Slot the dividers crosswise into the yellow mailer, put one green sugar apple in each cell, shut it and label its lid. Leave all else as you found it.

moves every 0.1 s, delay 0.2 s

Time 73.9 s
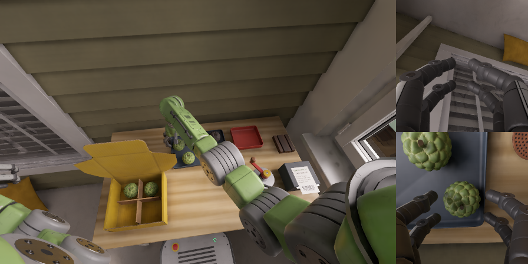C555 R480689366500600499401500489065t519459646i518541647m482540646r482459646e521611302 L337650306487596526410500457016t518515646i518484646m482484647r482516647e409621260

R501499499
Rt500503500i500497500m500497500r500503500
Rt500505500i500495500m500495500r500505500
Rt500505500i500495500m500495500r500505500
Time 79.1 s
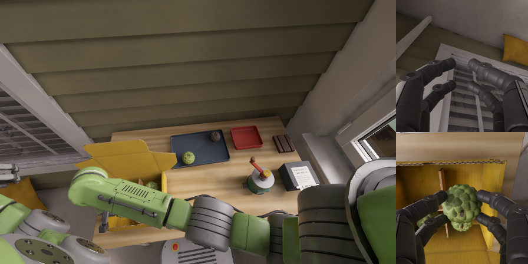C555 R434678286495600499401495488038t519473646i518527646m482528646r482472646e511613266 L337650306487596526410500457016t518515646i518484646m482484647r482516647e410621260

R500526499
R500520501
R500516502t500506499i500492498m500492499r500508499
R501509502t500502500i500497500m500497500r500503500
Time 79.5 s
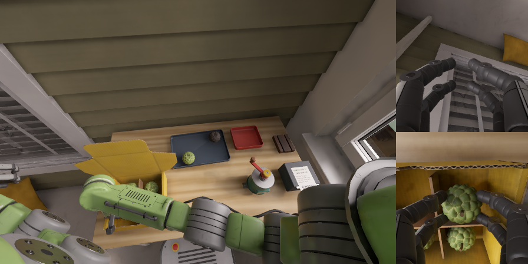C555 R433687286495600499401495488038t519473646i518527646m482528646r482472646e510616266 L337650306487596526410500457016t518515646i518484646m482484647r482516647e409621260

Rt500499500i500501500m500501500r500499500
Rt500499500i500501500
Rt500499500i500502500m500502500r500498500
Rm500501500
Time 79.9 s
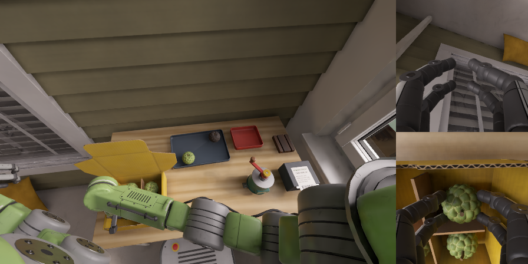C555 R433690287495600499401495488041t519471647i518529647m482529647r482471647e510617266 L337650306487596526410500457016t518515646i518484646m482484647r482516647e409621260

R500497499m500502500r500499500
R501491499r500500499
R501483499r500501500
R502474500
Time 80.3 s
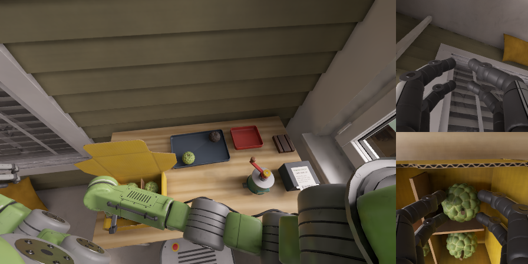C555 R433688287495600499401495488043t519471647i518530647m482530647r482470646e510617266 L337650306487596526410500457016t518515646i518484646m482484647r482516647e409621260

R503469500t500499500r500500501
R503465499r500499500
R507465499t500497500i500502500m500501500r500498500
R525474501500499500500t499492500i500508500m500507500r500492500
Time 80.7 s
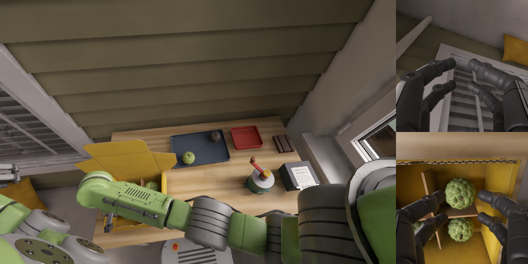C555 R433677287494600500401494488043t519470647i518530647m482531647r482470647e511613266 L337650306487596526410500457016t518515646i518484646m482484647r482516647e409621260

R544485503t499489500i500511500m500510500r500489500
R556492504500498499500t500492500e545508492
R557491505500497499500e543512492 Le499499500
R556490506e541516491 Le499498500
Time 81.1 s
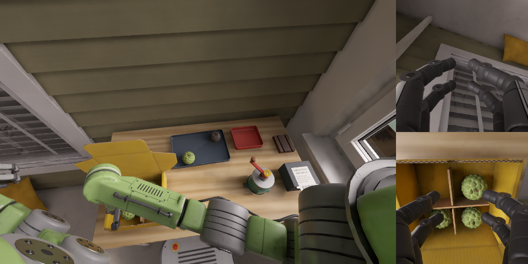C555 R448668288494600500401494486063t518460647i518539647m482539647r482461647e525613263 L337650306488596526410500457016t518515646i518484646m482484647r482516647e410621260

R555490508499498499500
R556493509
R556496508
R552495508500501498500
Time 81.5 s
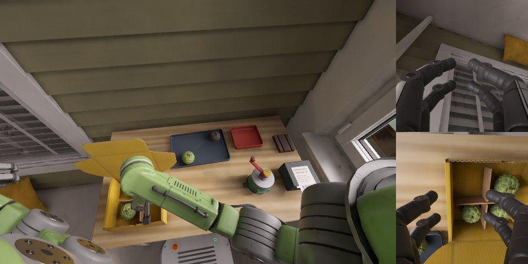C555 R470664291494600499402493483065t519459647i518541647m482541647r482459647e542616259 L337649306488596526410500457016t518515646i518484646m482484647r482516647e409619260

R546494512501501497500
R538504522501501497500
R533518533500501497500
R531526538500502497500
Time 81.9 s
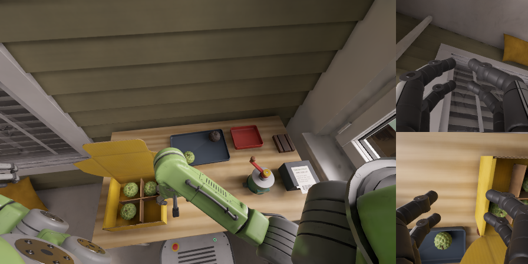C555 R488663297496600500401496484065t519459647i518541647m482541647r482459647e552615254 L337649306487596526410500457016t518515646i518484646m482484647r482516647e409619260

R532526538
R531526539
R527525540
R514521545
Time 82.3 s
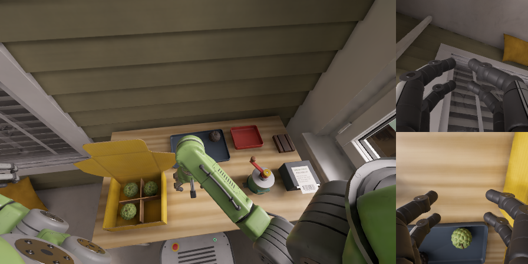C555 R501673312498600499401498486065t519459647i518541647m482541647r482459647e551620254 L337649306487596526410500457016t518515646i518484646m482484647r482516647e409619260

R501514550501500499500
R490502553502501499500
R483491551502501499500
R475482545
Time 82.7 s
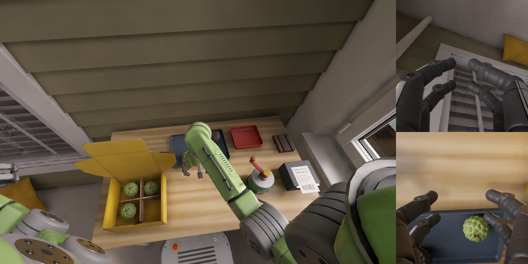C555 R502679332499600499401499487065t519459647i518541647m482541647r482459647e543623267 L337649306487596526410500457016t518515646i518484646m482484647r482516647e409619260

R472479536501501500500
R480484521501501500500
R492493507
hold
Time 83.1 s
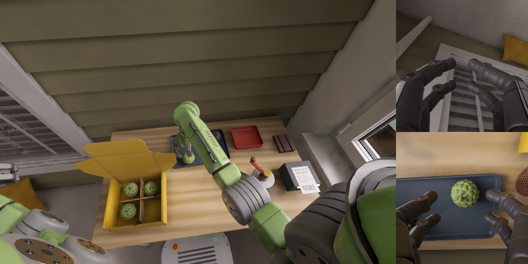C555 R493672347500600499401500488065t519459647i518541647m482541647r482459647e534617282 L337649306487596526410500457016t518515646i518484646m482484647r482516647e409619260

hold
hold
hold
R501514499e500500499 Le502495500
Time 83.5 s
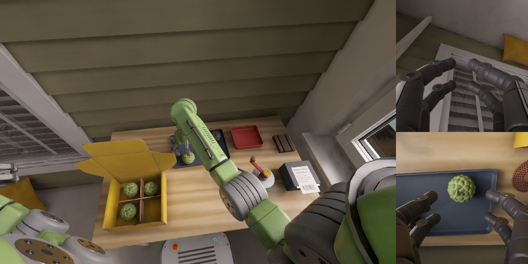C555 R492672347500600500401500488065t519459647i518541647m482541647r482459647e533617283 L337649306487596526410500457016t518515646i518484646m482484647r482516647e409620260

R501527499
R502532499
R502528499
R501524499
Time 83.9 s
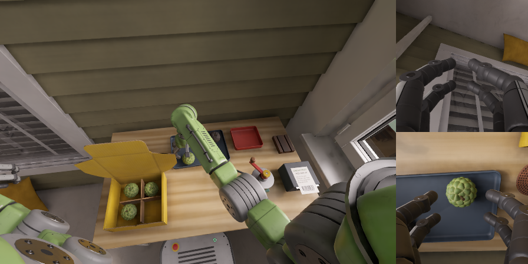C555 R493684347500600499401500488065t519459647i518541647m482541647r482459647e534621282 L337651306487596526410500457016t518515646i518484646m482484647r482516647e410620260

R501522499
R501514499
hold
hold
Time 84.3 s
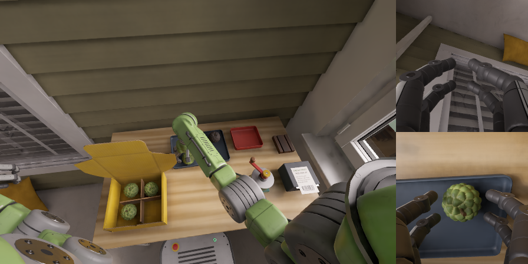C555 R493691347500600499401500488065t519459647i518541647m482541647r482459647e534624282 L337651306487596526410500457016t518515646i518484646m482484647r482516647e410620260

Rt500503500i500497500m500497500r500503500
Rt500505500i500495500m500495500r500505500
Rt500505500m500495500r500505500
Rt500505500i500495500m500495500r500505500
Rt500505500i500495500m500495500r500505500
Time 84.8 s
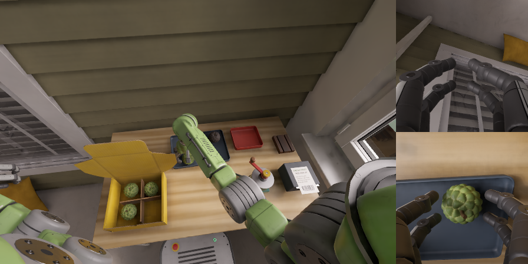C555 R493691347500600500401500488059t519463647i518538647m482537647r482462647e534624282 L337651306487596526410500457016t518515646i518484646m482484647r482516647e410620260

Rt500505500i500495500m500495500r500505500
Rt500505500i500495500m500495500r500505500
Rt500506500i500495500m500495500r500505500
Rt500506500i500494500m500495500r500505500
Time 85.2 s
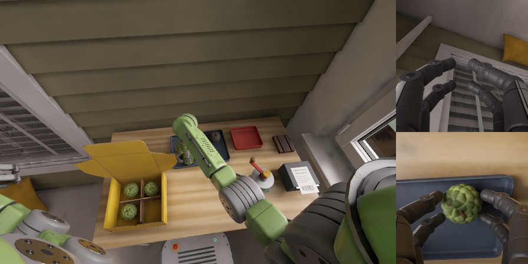C555 R493691347500600500401500488047t519469647i518532647m482532647r482468647e534624282 L337651306487596526410500457016t518515646i518484646m482484647r482516647e410620260

Rt500501500i500494500m500499500r500505500
Rt500503499i500497499m500497499r500503499
Rt500507498i500492498m500491498r500507498
Rt500510497i500487496m500486497r500512497
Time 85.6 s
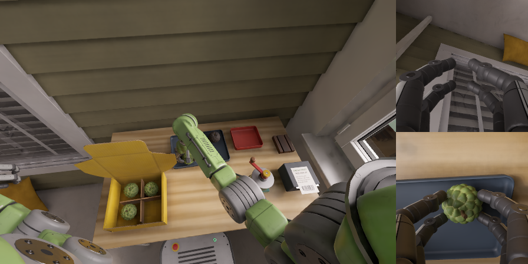C555 R493691347500600500401500488040t519472647i518529647m482529647r482471647e534624282 L337651306487596526410500457016t518515646i518484646m482484647r482516647e410620260

Rm500487497
R501498499
R501492499
R501483500
R501471500
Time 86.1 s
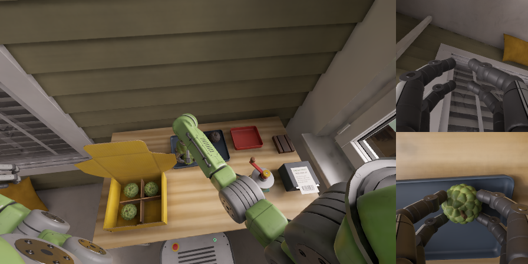C555 R493691347500600500401500488038t519473646i518528647m482528646r482472646e534623282 L337651306487596526410500457016t518515646i518484646m482484647r482516647e410620260

R503464497
R516468485500499499500
R530478472
R537484463500498498500
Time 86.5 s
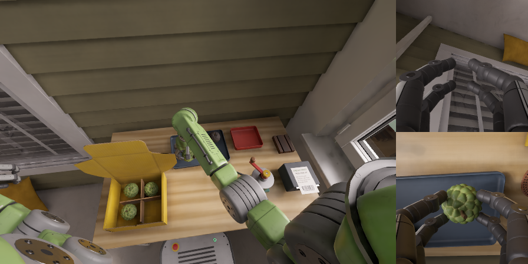C555 R493679346500600500401500488038t519474646i518528647m482528646r482472646e536620279 L337651306487596526410500457016t518515646i518484646m482484647r482516647e410620259

R536484461500497498500e523500464
R524482458499497498500e520498465
R508482455499497498500e516498470
R487484457500496498500e510498479
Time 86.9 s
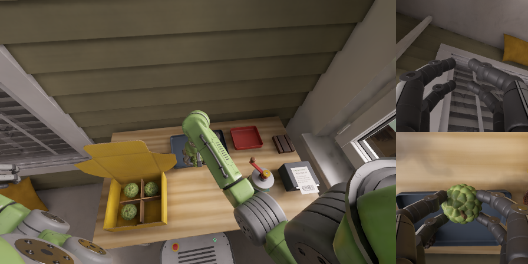C555 R507672332502600501401502485038t519473646i518528647m482528646r482472646e545620264 L337651306487596526410500457016t518515646i518484646m482484647r482516647e409620260

R472486461500496499500e503498490
R463486463499496500500e497497498
R460487465499497501500e493496502
R459487466e489496505
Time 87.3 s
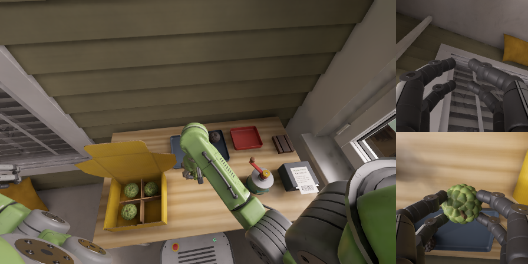C555 R500666316504600502402504480038t519474646i518528646m482528646r482472646e548620258 L337652306488596526410500457016t518515646i518484646m482484647r482516647e410620260

R458488468499501501500e484493507 Le500501500
R456493470499503500500e479490508 Le499502500
R454498473499504500500
R452505476499504500500
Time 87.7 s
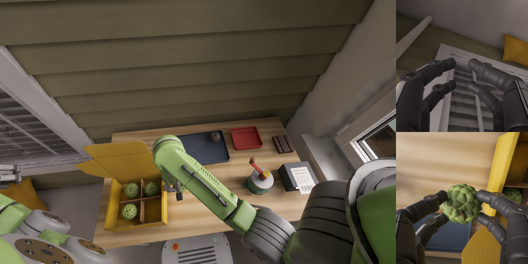C555 R481662301503600502402504480038t519474646i518528646m482528646r482472646e542617260 L337652306487596526410500457016t518515646i518484646m482484647r482516647e410621260

R452510477499505500500
R452513478500505500500
R455512479500504500500
R471507486
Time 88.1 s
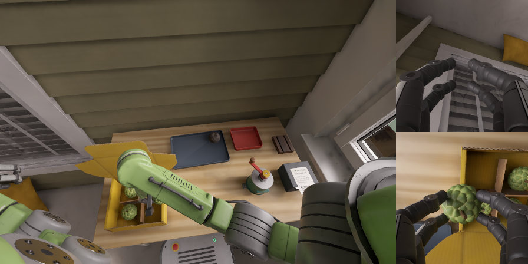C555 R464665293505600501401505485038t519474646i518528647m482528646r482472646e529615263 L337652306487596526410500457016t518515646i518484646m482484647r482516647e410621260

R489502494500501501500
hold
hold
hold
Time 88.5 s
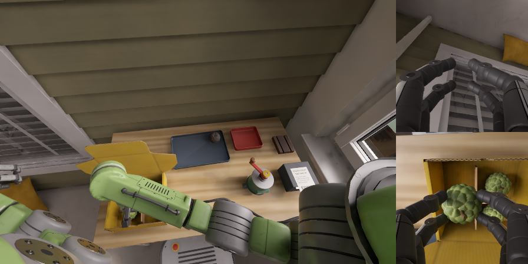C555 R454668289506600501401506488038t519474646i518528647m482528646r482472646e523615264 L337652306487596526410500457016t518515646i518484646m482484647r482516647e410621260

hold
R502515497501500496500 L507497507500507501500t500506500i500495500m500494500r500506500
R504530496501500492500 L513495515500514502500
R506539497501500493500 L517493520501518503500
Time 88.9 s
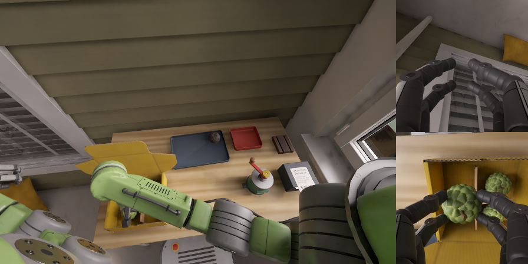C555 R453668289505600501401505488038t519474646i518528646m482528646r482472646e522615264 L337652306487596526410500457016t518516646i518484646m482484647r482516647e410621260

R506536499 L518494519501518503500
R506531500 L519494519500518502500
R505524500 L518493519500518502500
R502520501500500505500 L517493519501518502500
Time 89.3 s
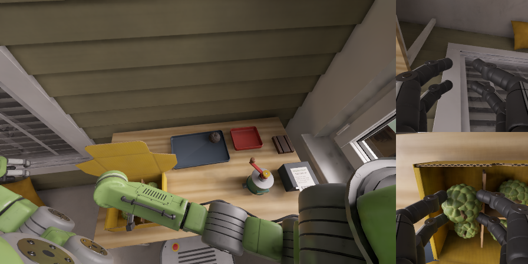C555 R456685288513599501402513488038t519474646i518528647m482528646r482472646e521621264 L345650315491595529401496484026t518521646i518479646m482478647r482522647e412621263

R499516503499500509500t500506499i500491498m500491498r500508498e512515499 L516494518501518503500
R499509502t500502499i500497499m500497499r500503499e510511499 L517493519501518503500
R502504500t500499500i500501500m500501500r500499500e505506500 L517493518500517502500
R502501500500500501500t500499500i500501500m500501500r500498500 L511495512500511501500
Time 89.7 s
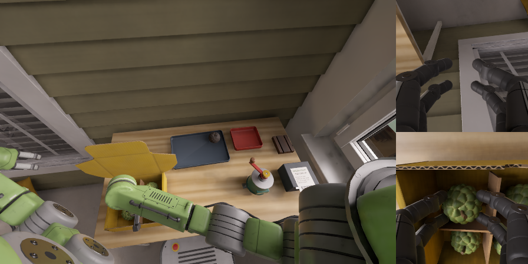C555 R455690289506600501401506488038t519473647i518528647m482528647r482472646e525624264 L350647322495595531400492506026t518521646i518479646m482478647r482522647e413620266

Rt500498500i500501500m500501500r500498500
Rt500499500m500501500
R502498499
R501491499r500498500
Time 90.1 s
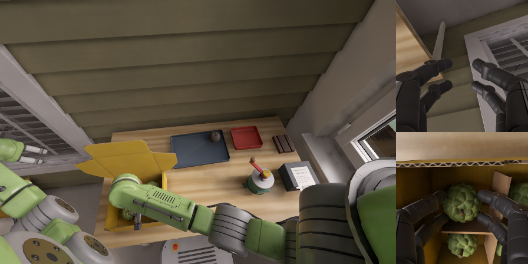C555 R455690289505600501401505488042t519471647i518529647m482530647r482471646e525624263 L354645326497595532402491519026t518521646i518479646m482478647r482522647e413619267

R501483499
R500474499t500499500m500499500
R499469499r500501500
R498464499r500501500
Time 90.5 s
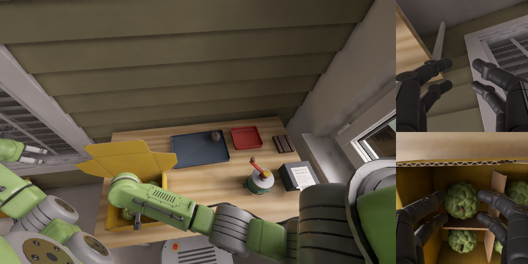C555 R455686289505600501401505488042t519471647i518530647m482530647r482470646e525622263 L354645326498595532402491519026t518521646i518479646m482478647r482522647e413619267

R500464498t499503500i500497500m500497500r500502500
R508466497t499505500i500495500m500495500r500505500
R516471497t500505500i500495500m500495500
R514482498t500505500i500495500m500495500r500505500
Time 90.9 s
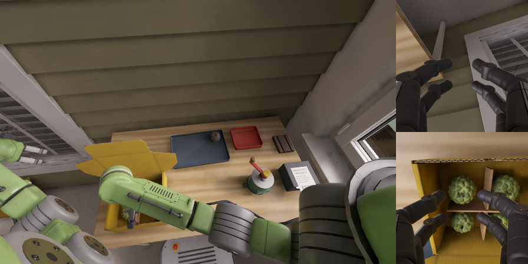C555 R455672289505600501401505488040t518472647i518528647m482528647r482471646e526616263 L354645326498595532402491519026t518521646i518479646m482478647r482522647e413619267

Ri500496500m500496500r500505500
Rt500503499i500495499m500495499r500505499
Rt500501500i500498500m500498500r500501500
Rr500501500 L501499499
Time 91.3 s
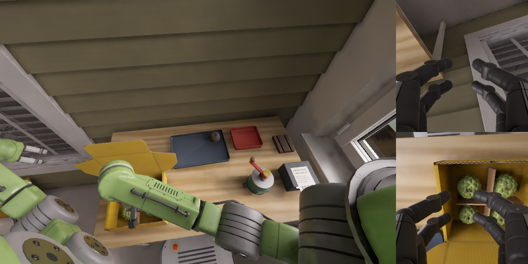C555 R459665289505600501401505488029t518478647i518523647m482522646r482477646e527614263 L354645326497595532402491519026t518521646i518479646m482478647r482522647e412619267

R501499499
B498501500
B491502500
B480505499
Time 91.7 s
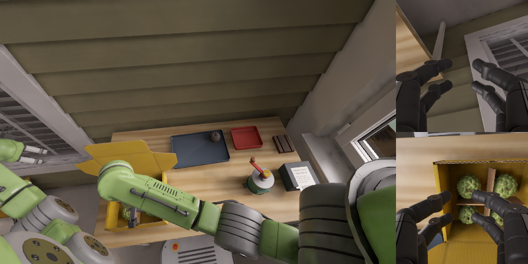C555 R459665288505600501401505488027t518478647i518521647m482521646r482479646e528614262 L354645326498595532402491519026t518521646i518479646m482478647r482522647e413619267

B469508499
B459511499
B451513499
B444515498
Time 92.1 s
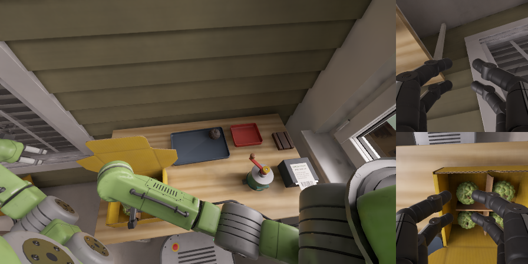C555 R458666287505600500401505488027t518478647i518521647m482521646r482479646e527614258 L354645325497595531402491519026t518521646i518479646m482478647r482522647e412619262

B438516498
B434517498
B432518498
B431519498
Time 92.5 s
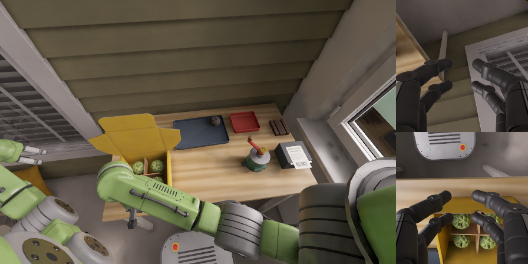C555 R459665288505600501401505488027t518478647i518521647m482521646r482479646e527614259 L354645326498595532402491519026t518521646i518479646m482478647r482522647e413619263

B432518498
B435517498
B439516499
B445514499
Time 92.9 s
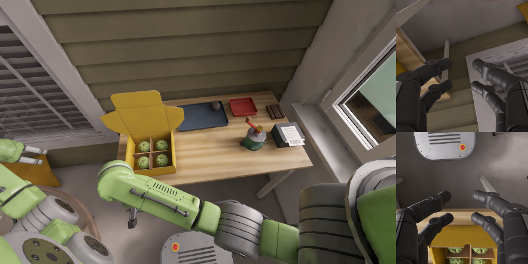C555 R459665289505600501401505488027t518478647i518521647m482521646r482479646e527614260 L354645326498595532402491519026t518521646i518479646m482478647r482522647e413619265

B453512499
B463510498
B472508499
B483504499
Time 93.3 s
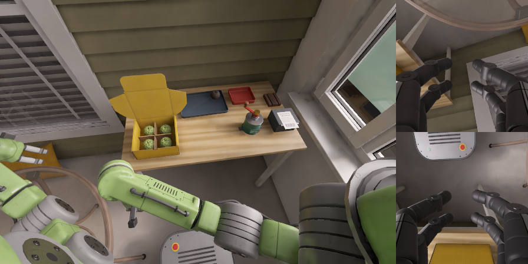C555 R459665289505600501401505488027t518478647i518521647m482521646r482479646e528614262 L354645327498595532402491519026t518521646i518479646m482478647r482522647e413619267

hold
hold
hold
hold
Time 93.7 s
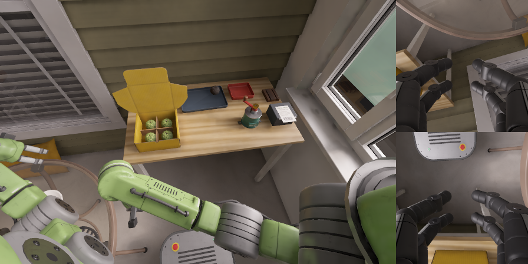C555 R459665289505600501401505488027t518478647i518521647m482521646r482479646e528614264 L354645327497595532402491519026t518521646i518479646m482478647r482522647e413619268

hold
hold
hold
hold
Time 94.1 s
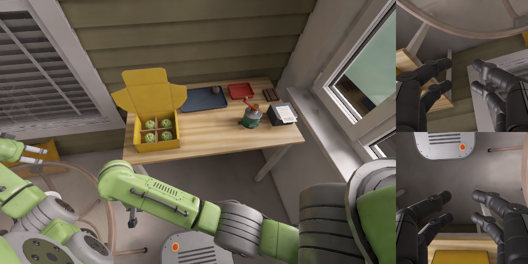C555 R459665288505600501401505488027t518478647i518521647m482521646r482479646e528614262 L354645326498595532402491519026t518521646i518479646m482478647r482522647e413619267

hold
hold
R503498503500499500500 L503498502500501500500
R510493519502495502500 L512495515500507501500
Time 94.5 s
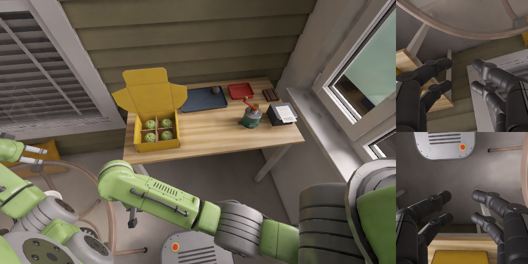C555 R459665289505600501401505488027t518478647i518521647m482521646r482479646e528614263 L354645326498595532402491519026t518521646i518479646m482478647r482522647e413619267

R517487537505490503500 L523492530501514502500
R522483549506487504500 L530490539501518503500
R523483551506486504500 L532490540500519503500
R524483551505487504500 L531490540500518503500
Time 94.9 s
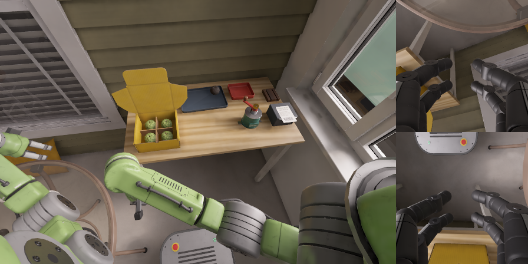C555 R463662299502600505402503479027t518478647i518521647m482521646r482479646e531615265 L360643335500595532406490531026t518521646i518479646m482478647r482522647e415618273

R523483550506487504500 L530491540501518503500
R522483550506487504500 L529490539501518502500
R522483549507486504500 L529490539501518502500
R523483550507486504500 L530489539501518503500
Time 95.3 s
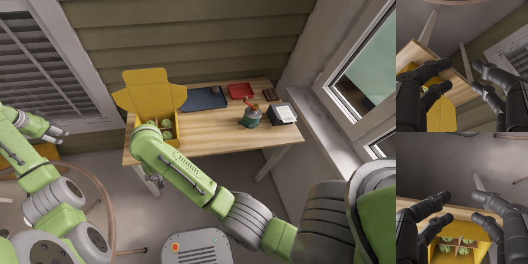C555 R472655320494599512408499461027t518478647i518521647m482521646r482479646e534617268 L372640351504595532417486554026t518521646i518479646m482478647r482522647e416614281

R523483550507485505500 L531490540501518503500
R522483551507485506500 L531490540501519503500
R522483550508485507500 L530490540501518502500
R522484549509484508500 L530490540502518502500
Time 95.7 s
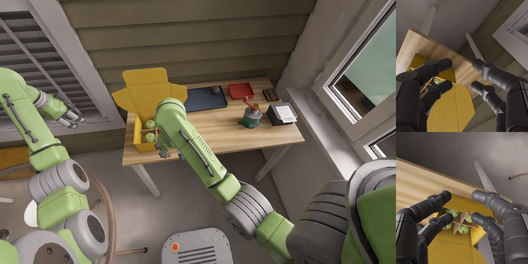C555 R480649341484597518418497443027t518478647i518521647m482521646r482479646e535618276 L384636368509595530435483574026t518521646i518479646m482478647r482522647e418608292

R521485548509483508500 L530490539502518503500
R520485546509483508500 L530490539501518503500
R519486544509484509500 L530489540501518503500
R518487542509484509500 L530489540501518503500
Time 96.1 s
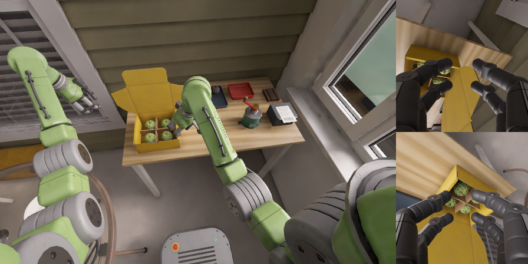C555 R488642362469592523434496425027t518478647i518521647m482521646r482479646e537618286 L396633384514595528457480588026t518521646i518479646m482478647r482522647e421599304

R518488542509484509500 L528490537501517503500
R518487542509484510500 L518493523501511502500
R517488542508484510500 L508496507
R514490541509484509500e512491538 Le500499500
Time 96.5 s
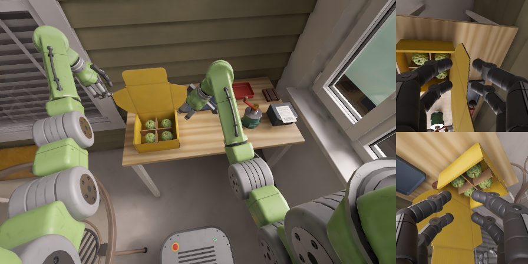C555 R495637379452585524453499412027t518478647i518521647m482521646r482479646e542616298 L407629400517596524481479596026t518521646i518479646m482478647r482522647e424584314

R510494540509484509500
R504501539509484509500
R498507540509484508500
R492515539509484507500
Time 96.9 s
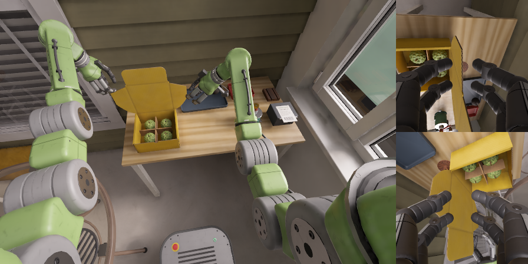C555 R500633397437575520475504403027t518478647i518521647m482521646r482479646e546609313 L408628401517595525482478596026t518521646i518479646m482478647r482522647e425583314

R490516536508485507500
R492511521506491504500e499469529
R496504506503497502500e499483511 Le500500501
R498501497501500500500e499496502
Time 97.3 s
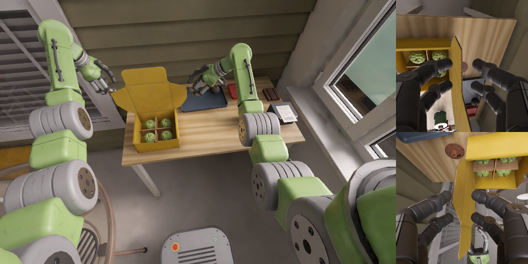C555 R496639413425565512497514401027t518478647i518521647m482521646r482479646e547597327 L408629401517595525482478596026t518521646i518479646m482478647r482522647e424584313

hold
hold
hold
hold
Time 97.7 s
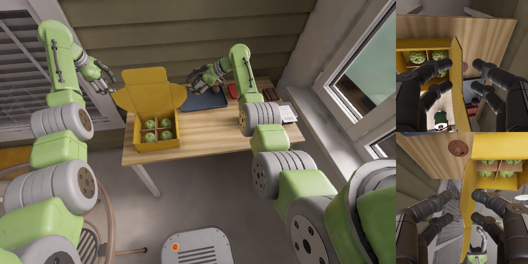C555 R496638413425565512497515401027t518478647i518521647m482521646r482479646e547597328 L408628401517595525482478596026t518521646i518479646m482478647r482522647e424584314

R500499498 L500500498
R500498497
R500498496
hold
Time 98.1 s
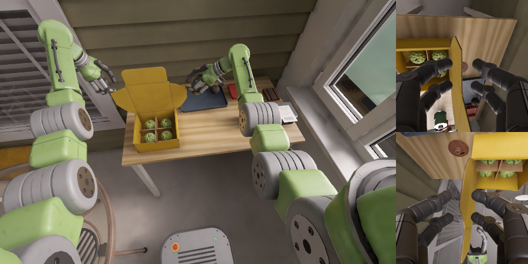C555 R496639413425565512497515401027t518478647i518521647m482521646r482479646e547597327 L408628401517595525482478596026t518521646i518479646m482478647r482522647e424584314

hold
hold
R500500498 L501499497
R499499495 L499499495 B502498500
R497499492 L497499492 B505496500
